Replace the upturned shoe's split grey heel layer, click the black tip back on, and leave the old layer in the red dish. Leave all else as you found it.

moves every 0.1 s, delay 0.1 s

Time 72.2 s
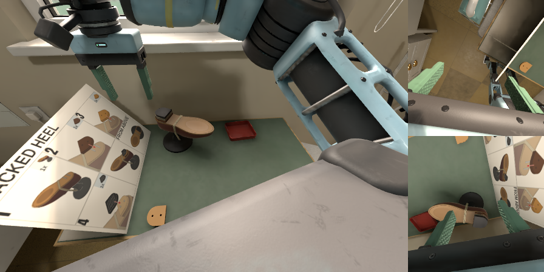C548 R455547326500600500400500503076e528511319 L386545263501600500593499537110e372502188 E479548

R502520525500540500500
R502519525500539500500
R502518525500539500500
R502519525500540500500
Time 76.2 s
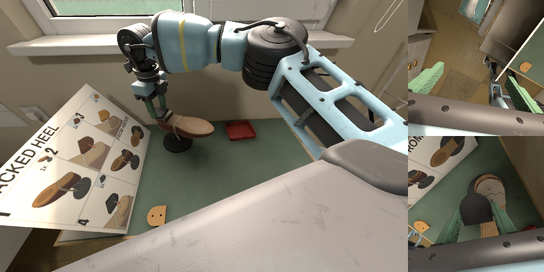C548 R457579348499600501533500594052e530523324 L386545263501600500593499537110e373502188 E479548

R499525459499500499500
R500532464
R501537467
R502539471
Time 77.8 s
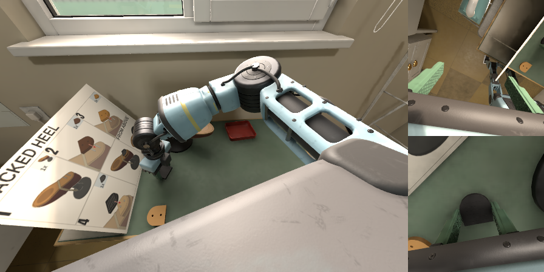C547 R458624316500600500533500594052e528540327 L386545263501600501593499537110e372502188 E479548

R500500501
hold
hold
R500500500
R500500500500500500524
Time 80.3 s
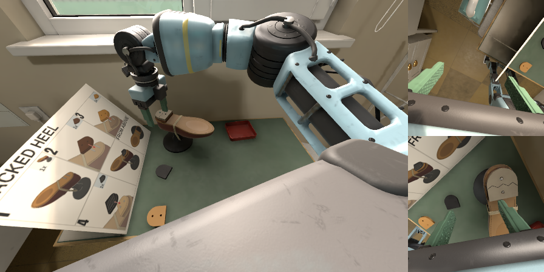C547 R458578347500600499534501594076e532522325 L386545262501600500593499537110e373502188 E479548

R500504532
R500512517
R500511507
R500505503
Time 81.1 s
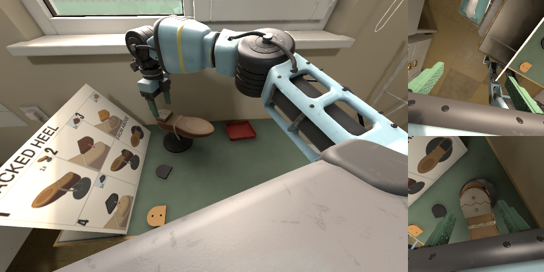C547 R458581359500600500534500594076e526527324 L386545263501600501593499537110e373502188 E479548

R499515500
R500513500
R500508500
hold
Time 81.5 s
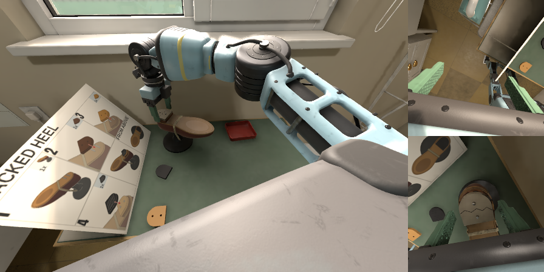C547 R458587359500600500534500594076e526530324 L386545262501600500593499537110e373502188 E479548

hold
R500500499500500500467
hold
R500500500
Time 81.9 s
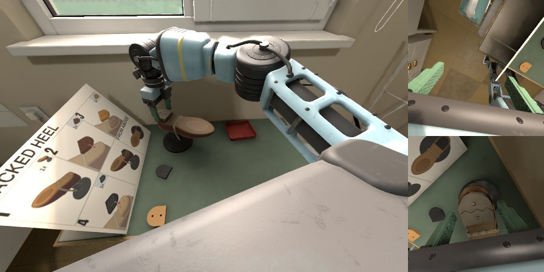C547 R458587359500600500534500594066e526530324 L386545262501600501593499537110e373502188 E479548

hold
hold
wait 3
R500494500
R500488500
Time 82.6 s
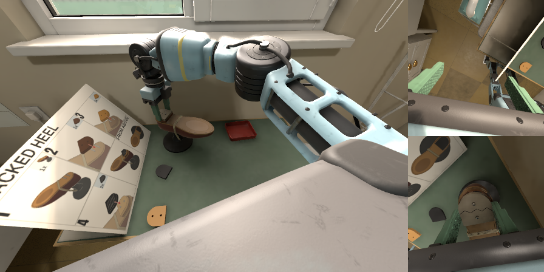C547 R458587359500600500534500594055e526530324 L386545262501600500593499537110e373502188 E479548

R500482500
R501481500
R510482499
R521485499
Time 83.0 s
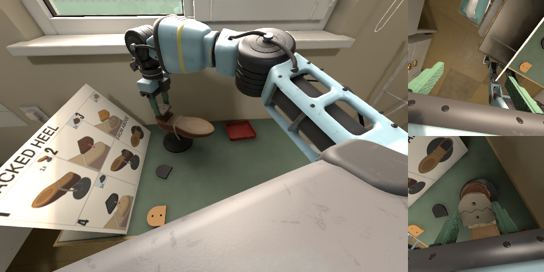C547 R458580359500600500534500594055e526527324 L386545262501600501593499537110e373502188 E479548

R537492498
R549500497
R554503497499499500500e557493508
R555505497499497500500
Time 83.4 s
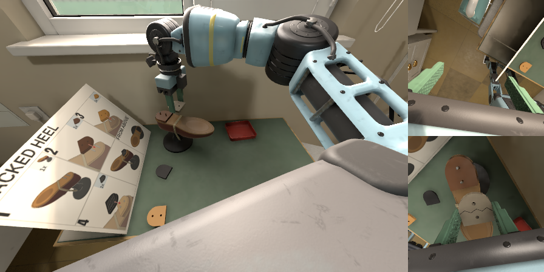C547 R475577358500600501533500594055e544522328 L386545263501600501593499537110e372502188 E479548

R554506498500496500500
R554509499499496499500
R553510502499496499500
R552513505500496500500
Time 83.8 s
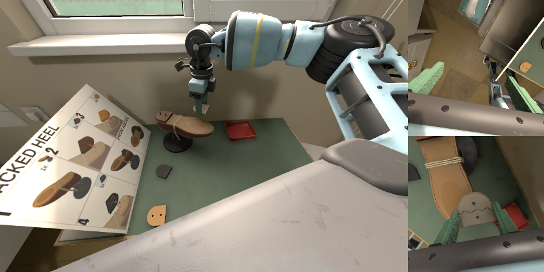C547 R499580358500600500528500596055e568522330 L386545263501600501593499537110e372502188 E479548

R551517509500495500500
R548519512499495499500e536509491
R547520515500496499500
R545521516500496500500
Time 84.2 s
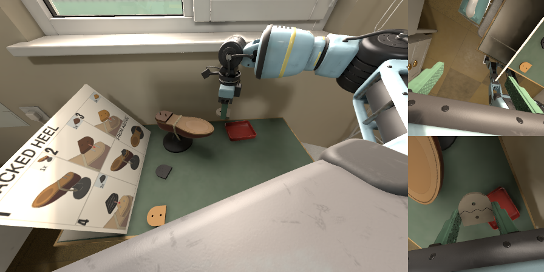C547 R521588362500600500521500598055e587527326 L386545263501600500593499537110e372502188 E479548

R545525516500496500500
R542530515500497500500
R533536512500498500500
R523541508e508514497
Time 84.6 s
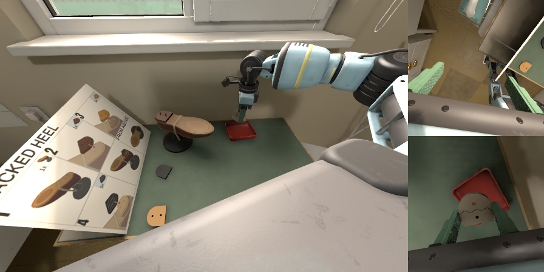C547 R540600369500600500516501599055e599533322 L386545263501600501593499537110e372502188 E479548

R512536504501499500500
R504525502
R502514500
R500504500
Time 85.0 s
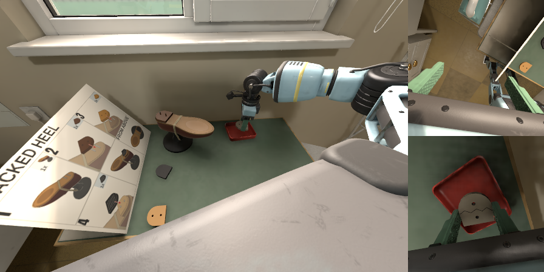C547 R545614371500600500515500599055e601539322 L386545263501600501593499537110e373502188 E479548

hold
hold
R501511500
R501520499
R501520499
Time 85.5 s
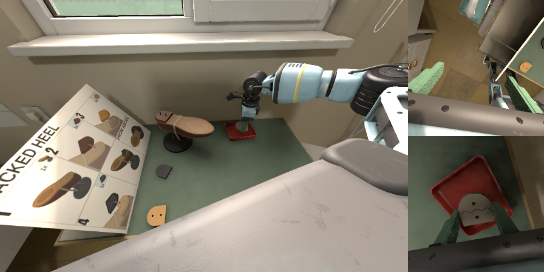C547 R544614371500600500515500599055e601540322 L386545263501600501593499537110e373502188 E479548

R500514500
R500510500
R500507500
R500505500
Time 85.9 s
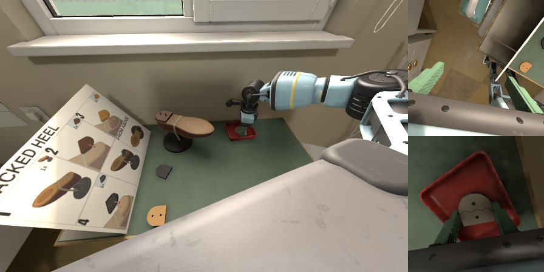C547 R545623371500600500515500599055e600543323 L386545263501600501593499537110e373502188 E479548

hold
hold
hold
R500500501
hold
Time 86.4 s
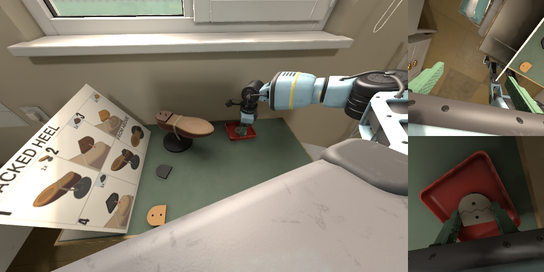C547 R545623371500600500515500599055e600543323 L386545263501600500593499537110e372502188 E479548

hold
hold
R500501500500500500510
hold
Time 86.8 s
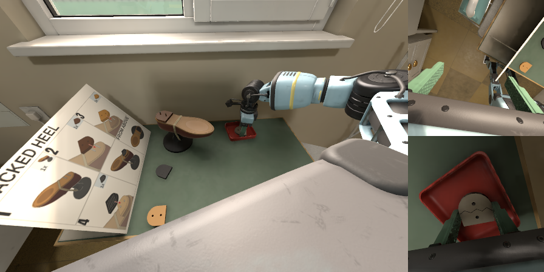C547 R545623371500600500515500599055e600543323 L386545263501600501593499537110e373502188 E479548

hold
hold
R500499500
R500496500
R500491499
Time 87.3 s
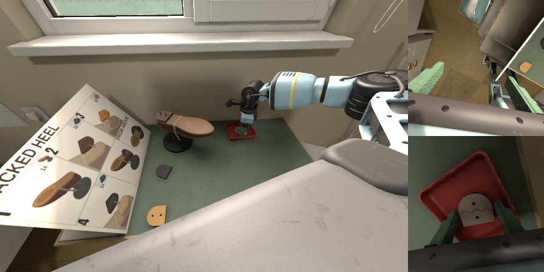C547 R545623371500600500515500599065e600543323 L386545263501600501593499537110e373502188 E479548

R500485499
R500480499500500500511
R497478493
R492478485
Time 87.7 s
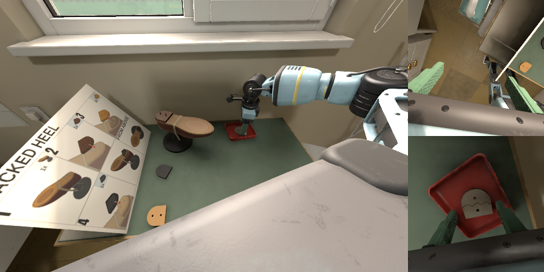C547 R545615370500600500515500599075e601541322 L386545263501600501593499537110e373502188 E479548

R485486471500499500500
R478495459500498500500
R475501453499497500500e499496500
R475501452499497500500
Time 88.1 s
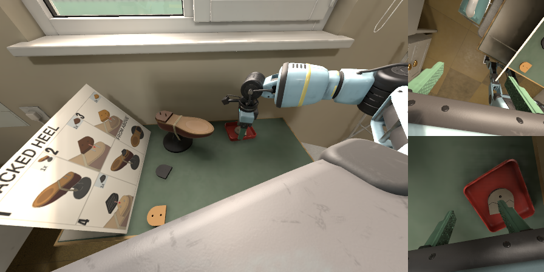C547 R537610356500600501513499599076e603539320 L386545263501600500593499537110e372502188 E479548

R474501450499497500500
R474502450499496500500
R473501453499496500500
R471501455500497500500e476496512
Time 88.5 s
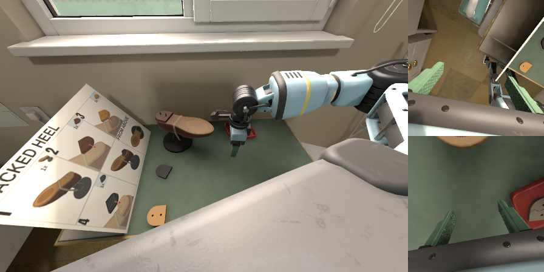C547 R527611337500600500508500600076e600538322 L386545263501600500593499537110e372502188 E479548

R469501456500497500500e469495514
R467500456499497500500e462496515
R465501458499497500500e456499516
R462501460499496500500e450500515
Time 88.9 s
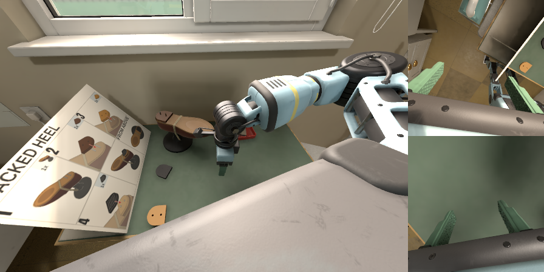C547 R512611316500600500503500600076e587536328 L386545263501600500593499537110e372502188 E479548

R460501462499496500500e445501512
R459500465500497500500e444501507
R457501466500497500500e441503503
R456501468500497501500e442502498
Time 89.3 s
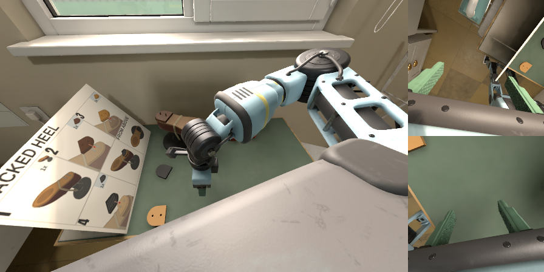C547 R494612299501600500497500600076e563536333 L386545263501600501593499537110e372502188 E479548

R456502469500497501500
R455501469500496500500
R457501470500497500500
R459503471500498500500
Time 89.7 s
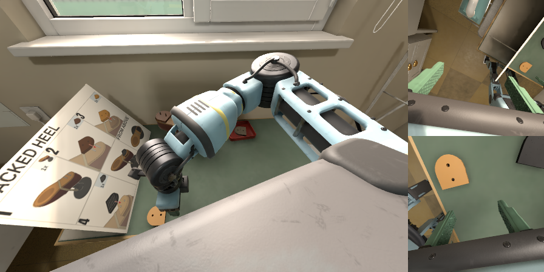C547 R475612285501600500492500600076e537538330 L386545263501600500593499537110e373502188 E479548

R469509478500498501500
R483515488
R494513496
hold
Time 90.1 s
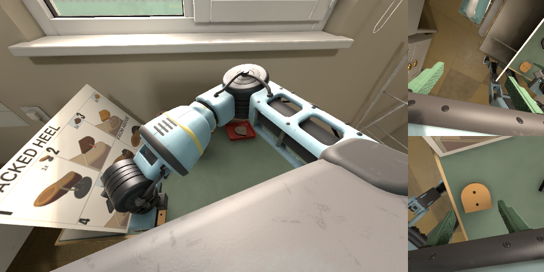C547 R464617277500600500491500600076e522542324 L386545263501600500593499537110e373502188 E479548

R500501501
hold
hold
R497504501
R494510502500501500500
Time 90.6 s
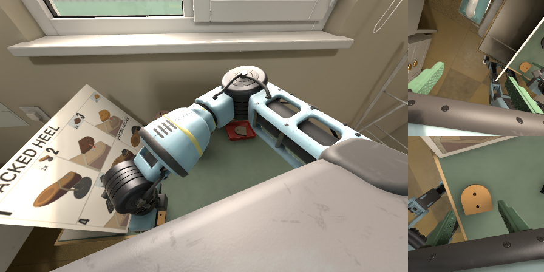C547 R463617277500600500491500600076e521543324 L386545263501600501593499537110e373502188 E479548

R494514502
R497515501e496506499
R499510500e498503499
R501504500e500501500
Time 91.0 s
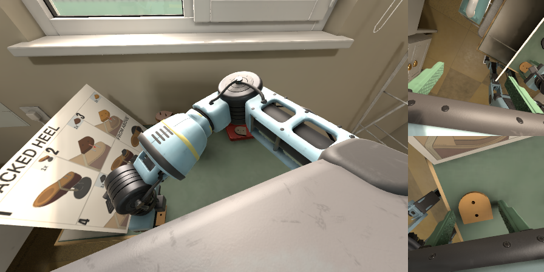C547 R461623277500600500491500600076e519546323 L386545263501600500593499537110e373502188 E479548

hold
R500501499499500500467
hold
R500500500
